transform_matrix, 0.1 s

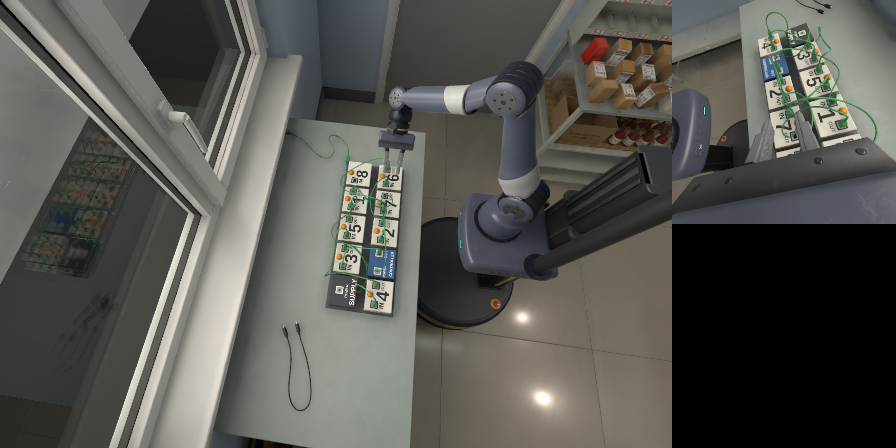R 454 -86 974, 1 72 -70, 100 -1 1, 32. Base. Camera 555 520 1935, 5 -38 -93, -99 -13 -1
matrix: -0.001 1.000 0.009 0.454 0.699 -0.006 0.715 -0.086 0.715 0.007 -0.699 0.974; gripper: 0.032
base: 0.000 0.000 0.000

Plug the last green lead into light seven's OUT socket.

matrix: -0.001 1.000 0.010 0.455 0.699 -0.006 0.716 -0.083 0.716 0.007 -0.699 0.974
base: 0.000 -0.015 0.000
